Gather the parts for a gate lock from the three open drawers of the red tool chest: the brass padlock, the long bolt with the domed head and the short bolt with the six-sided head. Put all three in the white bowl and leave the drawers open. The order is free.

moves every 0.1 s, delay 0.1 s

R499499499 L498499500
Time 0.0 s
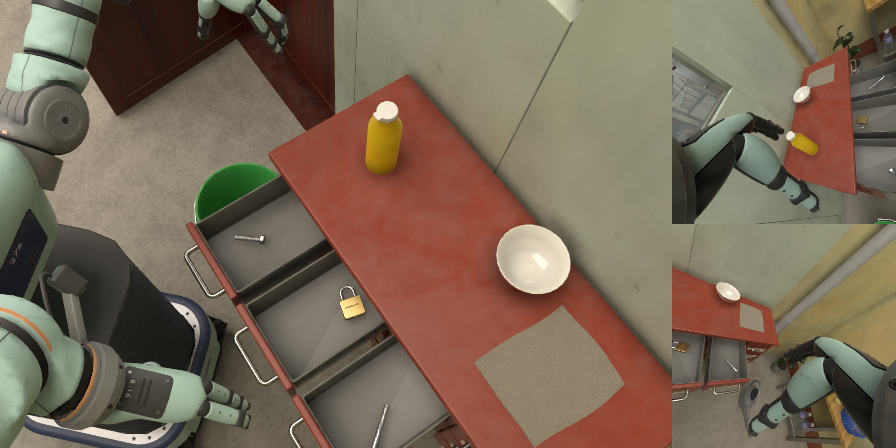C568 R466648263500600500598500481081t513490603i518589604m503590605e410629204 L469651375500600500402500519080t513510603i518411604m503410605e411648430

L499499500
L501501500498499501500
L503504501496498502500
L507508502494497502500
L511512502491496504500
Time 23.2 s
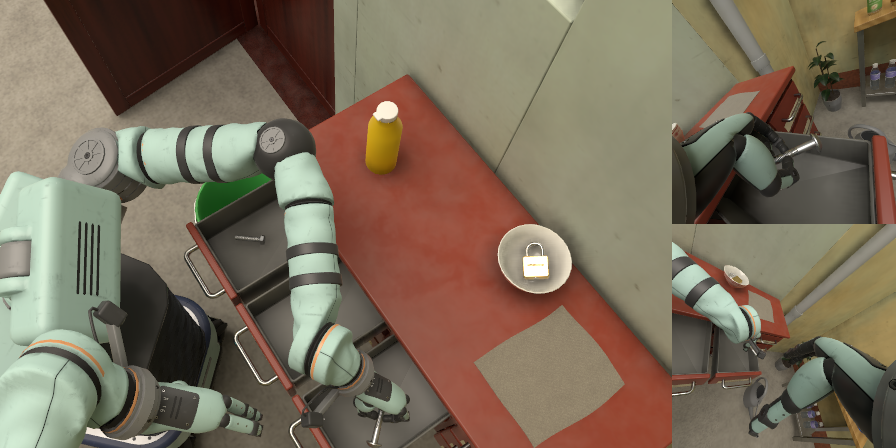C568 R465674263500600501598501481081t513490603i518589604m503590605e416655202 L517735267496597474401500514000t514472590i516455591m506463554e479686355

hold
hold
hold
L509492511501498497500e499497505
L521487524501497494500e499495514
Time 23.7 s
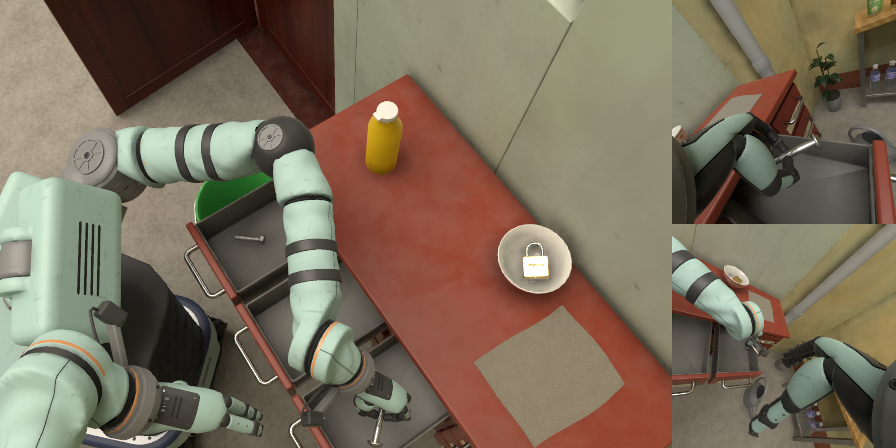C568 R465674263500600501598501481081t513490603i518589604m503590605e416655203 L518733268497597475401500513001t514472590i516455591m506462553e479685355

L527484532501496493500
L531482536502496492500
L533481537503496492500
L533481536502495492500
L532481536502495491500
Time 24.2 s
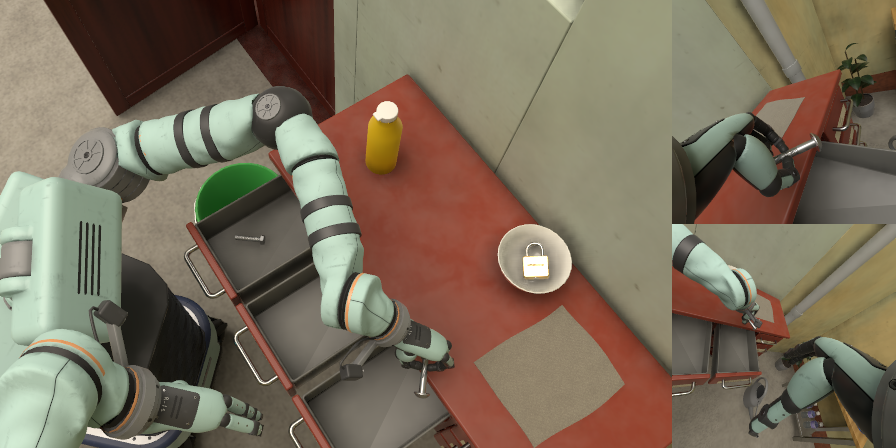C568 R466674263500600501598501481081t513490603i518589604m503590605e416655202 L535724286512597478401514506001t514472590i516455591m506462553e478682366

L532481537503495491500
L532481537502495491500
L533481536502496491500e499502510
L533482536502496491500e499502508
L532482536502495491500e500504506
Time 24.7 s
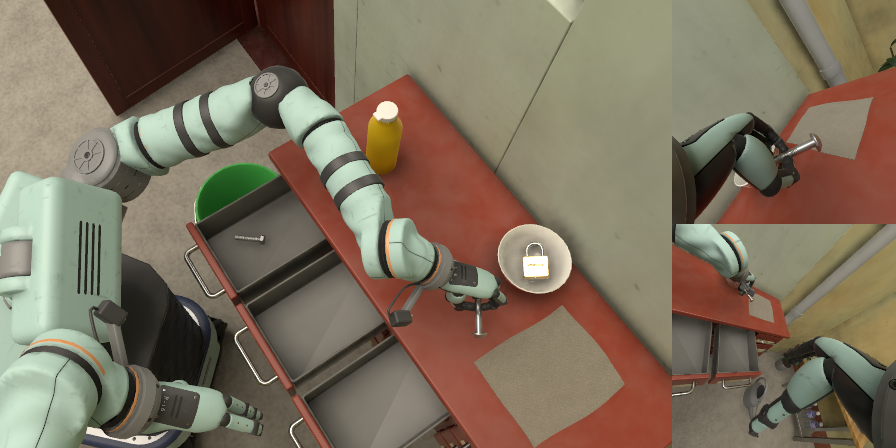C568 R465673263500600500598501481081t513490603i518589604m503590605e416655202 L555715306530594484405530499001t515472590i516455591m506462553e477682375

L533487538502495491500e502508505
L533494537502495491500e502510504
L530510532502496493500e505515500
L526523525502497494500e506519498
L519529514
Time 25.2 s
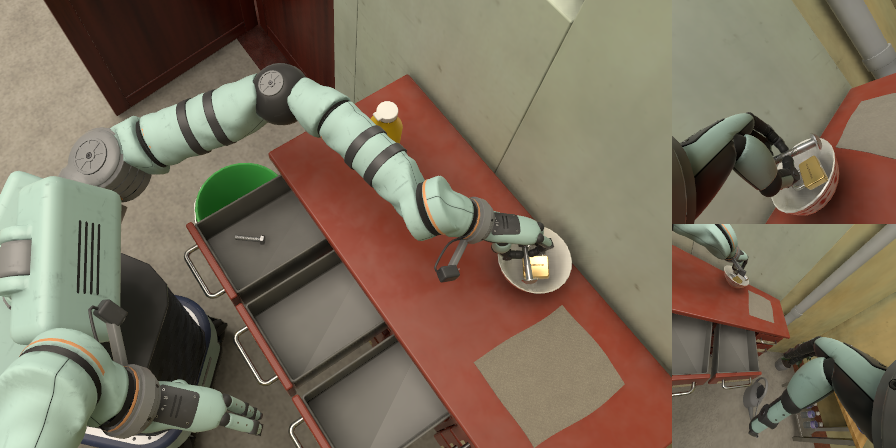C568 R465673263500600500598500481081t513490603i518589604m503590605e415655202 L574714326544589490410543492001t515472590i516455591m506462552e477686379

L512529505
L506523501
L503515500
L500507500
L498502500
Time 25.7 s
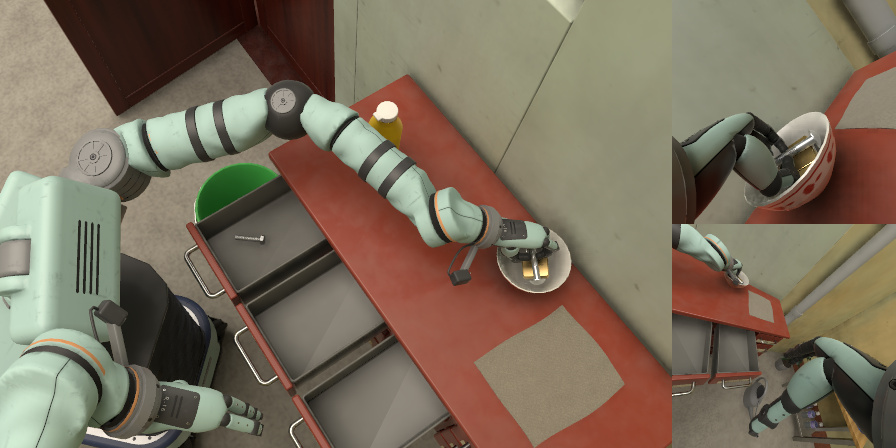C568 R465673263500600500598501481081t513490603i518589604m503590605e415655202 L580727328546589491411545492000t515472590i516455591m506462552e480694377

hold
hold
Lt501497499i501504498
Lt499500500i500501500
Lt500501500i500499500
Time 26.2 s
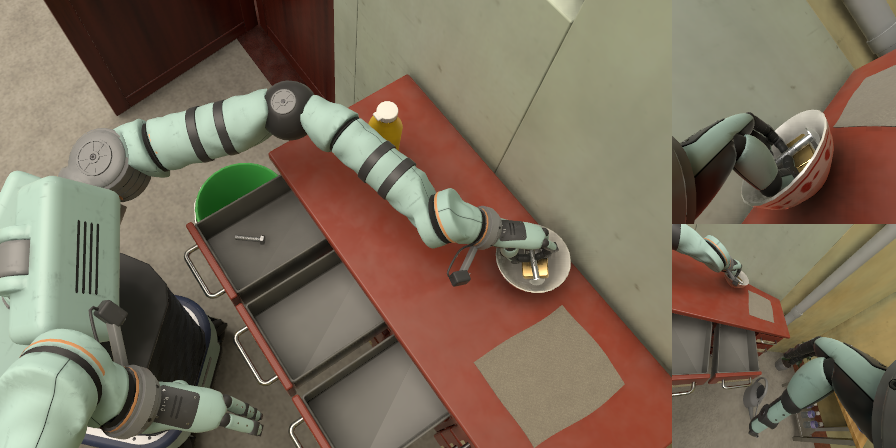C568 R465674263500600500598501481081t513490603i518589604m503590605e415655202 L580727328546589491411545492001t515472590i516455592m506462552e480694377

Lt500502500i500498500
Lt500503500i500498499
Lt500504500i500498499
Lt500508502i499491500m500501504
Lt499508502i499492500m500500505
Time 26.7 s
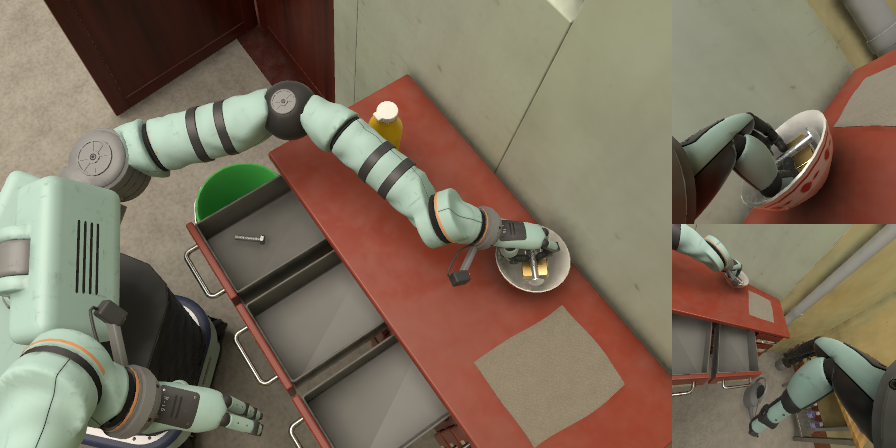C568 R465674263500600500598501481081t513490603i518589604m503590605e415655202 L580727328546589491411545492005t515475589i516451591m506462553e480694377

Lt499508501i499494500m500500506
Lm500500505
L497492500m500500504
L495479500m500500503
L490466501500502500500t500499500m500500502
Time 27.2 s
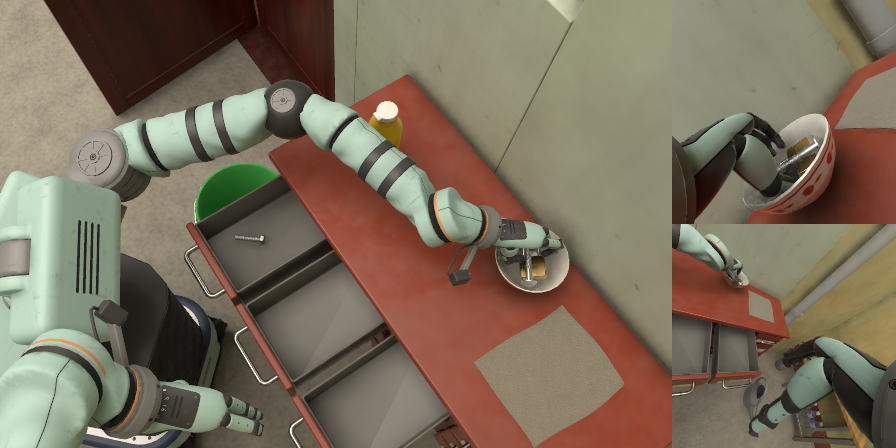C568 R466674263499600500598501481081t513490603i518589604m503590605e415655202 L579725328546589491411545492016t514483591i514444591m506463560e479694377

L482459502501507501500t500495499
L474460503503512502500t500494499e488479519
L468466505504515503500
L465475506504517504500t500498500
L463484507504517504500
